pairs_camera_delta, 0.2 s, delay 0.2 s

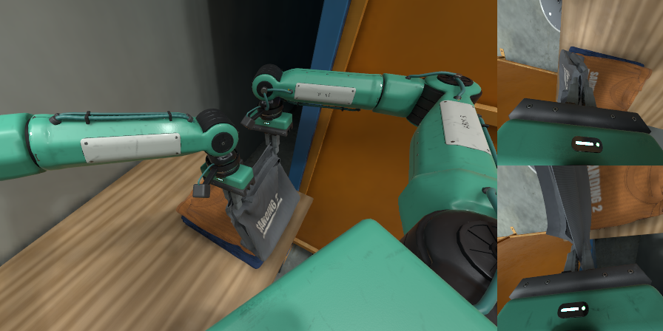R 76 -52 678, 14 74 66, -85 -25 46, 8. L -34 93 542, 13 74 66, -85 -25 46, 7. Base. Head -32 46. Camera 1521, 0 -69 -72

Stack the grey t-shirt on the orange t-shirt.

R: position x=-35 y=+8 z=+38 rotation rx=-1.8 ry=+2.5 rz=-2.4 grip=-3 | L: position x=-35 y=+8 z=+39 rotation rx=-2.2 ry=+2.6 rz=-2.4 grip=+1 | base forward=+0 left=+0 turn_left=+0.0
